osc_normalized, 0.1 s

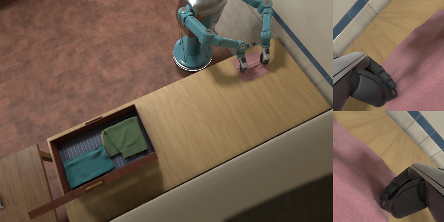R 677 -50 23, 1 0 -100, 98 -21 1, 0, tips 14 42 122, 22 54 125, 4 56 125. L 717 135 22, 1 -1 -100, -98 21 -1, 2, tips 15 -41 123, 20 -56 125, 3 -59 125. Base. Camera 1140 -1021 1602, -30 15 -94, 55 83 -4

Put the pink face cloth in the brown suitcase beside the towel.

[-0.003, 0.004, 0.023, 0.000, 0.000, 0.000, -0.02, 0.000, 0.000, 0.000, -0.002, -0.024, -0.005, 0.003, -0.015, -0.013, 0.000, 0.001, 0.021, 0.000, 0.000, 0.000, -0.12, -0.006, 0.019, -0.004, 0.012, -0.007, 0.000, 0.006, -0.004, -0.003, 0.000, 0.000, 0.000]
